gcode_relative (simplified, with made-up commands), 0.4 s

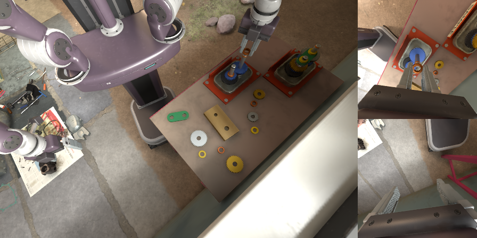R 284 -362 861, 0 0 -100, 0 100 0, 94. L 268 405 982, 0 0 -100, 81 59 0, 24. Base. Camera 567 42 1453, -34 7 -94, 42 91 -8

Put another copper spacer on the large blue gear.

T2 G91 G1 X-0.3 Y0.7 Z-6.6 A0.0 B0.1 C-0.3 S0.0
